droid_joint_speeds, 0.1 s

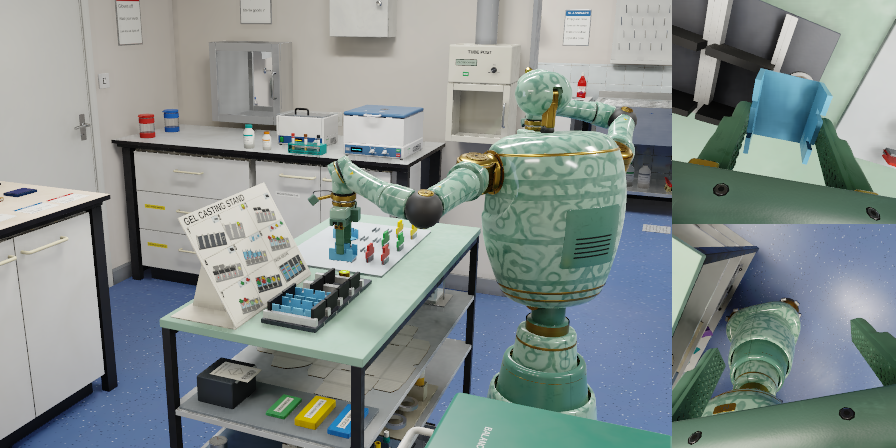R joints 119 51 -90 115 -113 123 -156, 409 -216 237, 0 0 -100, 0 -100 0, 110. L joints 107 131 -90 117 131 -123 79, 156 594 116, 1 -1 -100, 77 -64 1, 55. Torso joints 330. Base. Camera -1635 1361 741, 89 -37 -28, -38 -92 0

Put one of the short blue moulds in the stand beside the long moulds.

[0.01, 0.00, 0.00, 0.01, 0.00, 0.01, 0.00, 0.00, 0.25, 0.31, 0.07, -0.48, -0.01, -0.29, -0.79, 0.54, -0.002, 0.000, 0.000, 0.00]
